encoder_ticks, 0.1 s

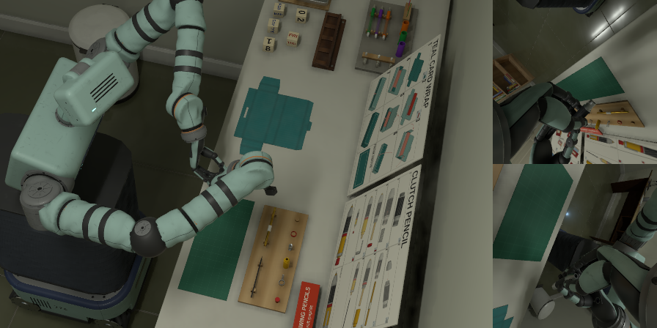R joints 119 42 -73 65 -96 144 -54, 532 -24 169, -20 70 -69, -73 -57 -37, 8, tips 12 29 105, 18 50 105, 4 49 105. L joints 154 57 -112 125 90 -37 -38, 522 -6 150, 89 -15 -43, 42 65 64, 9, tips 13 -26 105, 19 -48 105, 3 -48 105. Torso joints 92. Base. Camera 794 -970 1777, -11 52 -84, 97 24 2
3406,2526,1221,2792,950,3683,1429,8,12,29,105,18,50,105,4,49,105,3797,2695,770,3471,3067,1626,1621,9,13,-26,105,19,-48,105,3,-48,105,92,0,0,2048

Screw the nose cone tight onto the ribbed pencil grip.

3408,2525,1220,2790,950,3684,1427,0,14,43,100,17,40,102,4,43,103,3797,2695,770,3473,3065,1625,1623,8,13,-25,105,19,-48,105,3,-48,105,93,0,0,2048
